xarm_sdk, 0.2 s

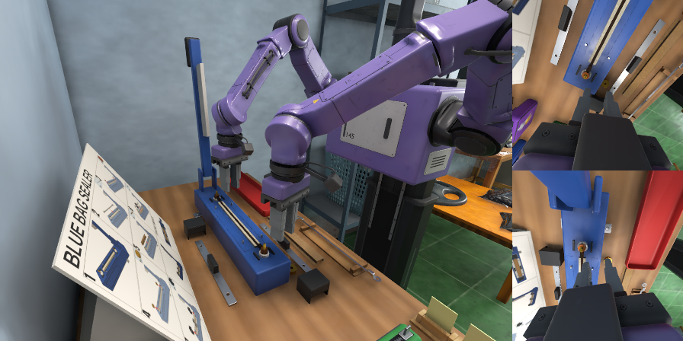R 514 -132 911, 0 0 -100, -96 -29 0, 27. L 512 131 920, 0 -1 -100, -95 -31 0, 27. Base. Camera 788 493 1231, -46 -81 -37, -87 49 3
right.set_servo_cartesian([514.4, -132.3, 911.4, 179.9, 0.1, -73.3])
right.set_gripper_position(242)
left.set_servo_cartesian([512.4, 131.4, 919.9, 179.9, -0.3, -71.7])
left.set_gripper_position(242)
base.move(0.0, 0.0, 0.0)

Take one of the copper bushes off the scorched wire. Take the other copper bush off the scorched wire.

right.set_servo_cartesian([539.2, -154.7, 913.4, 179.9, 0.1, -102.5])
left.set_servo_cartesian([541.8, 126.1, 915.4, 180.1, -0.2, -101.9])
